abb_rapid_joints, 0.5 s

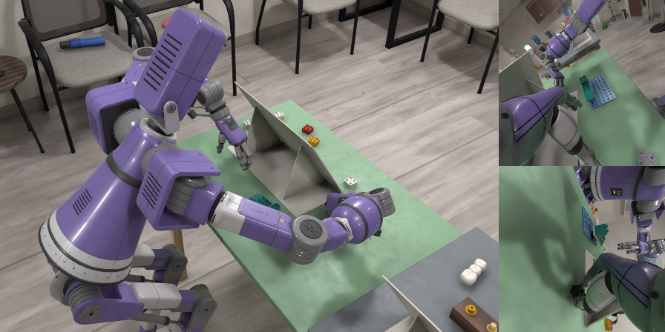R joints 100 51 -70 64 129 -83 -150, 572 -237 736, 42 49 -77, -76 65 0, 3, tips 15 33 124, 16 58 125, 6 44 66, -10 41 58. L joints 123 59 -88 138 85 -54 6, 378 62 831, 0 0 -100, -27 96 0, 96, tips 15 12 123, 24 -105 124, 7 -106 125, -10 -40 66. Torso joints 264. Base. Camera -279 -1068 1913, 41 64 -65, 84 -54 -1
T_ROB_R: MoveAbsJ [100.0,51.0,-70.5,63.8,129.0,-83.3,-149.6], vmax, fine, tool0;
T_ROB_R: g_MoveTo 3.3;
T_ROB_R: Set_thumb [15.1,32.7,124.0];
T_ROB_R: Set_index [15.8,58.2,125.4];
T_ROB_R: Set_middle [6.4,43.9,66.1];
T_ROB_R: Set_ring [-10.0,41.5,57.6];
T_ROB_L: MoveAbsJ [123.2,58.6,-87.8,137.7,85.4,-54.1,5.5], vmax, fine, tool0;
T_ROB_L: g_MoveTo 96.0;
T_ROB_L: Set_thumb [14.9,12.3,123.0];
T_ROB_L: Set_index [23.5,-105.5,124.4];
T_ROB_L: Set_middle [6.5,-106.0,125.2];
T_ROB_L: Set_ring [-9.7,-40.1,66.1];
Set_torso [263.8];
Set_base [0.0,0.0,0.0];

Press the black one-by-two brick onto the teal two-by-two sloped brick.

T_ROB_R: MoveAbsJ [98.3,54.5,-69.6,67.5,129.6,-80.6,-148.0], vmax, fine, tool0;
T_ROB_R: g_MoveTo 0.0;
T_ROB_R: Set_thumb [16.0,44.5,120.8];
T_ROB_R: Set_index [17.9,45.8,121.2];
T_ROB_R: Set_middle [6.5,44.9,62.2];
T_ROB_R: Set_ring [-10.0,42.8,55.7];
T_ROB_L: MoveAbsJ [123.3,58.6,-87.8,137.7,85.3,-54.2,5.6], vmax, fine, tool0;
T_ROB_L: Set_thumb [14.9,12.0,123.5];
T_ROB_L: Set_index [23.6,-105.5,124.6];
T_ROB_L: Set_middle [6.5,-105.3,125.6];
T_ROB_L: Set_ring [-9.8,-40.1,66.2];
Set_base [-0.1,0.0,0.0];
